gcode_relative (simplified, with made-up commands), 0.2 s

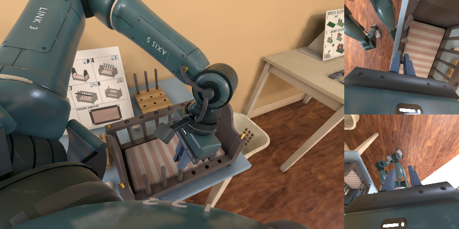R 409 -327 300, -24 6 -97, -25 -97 0, 35. L 262 145 162, -23 13 -96, 51 86 -1, 11. Base. Head 36 45. Camera 95 48 512, 57 42 -71, 59 -81 0

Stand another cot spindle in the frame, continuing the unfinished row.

T2 G91 G1 X0.2 Y0.2 Z-12.0 A0.0 B0.0 C0.0 S0.0
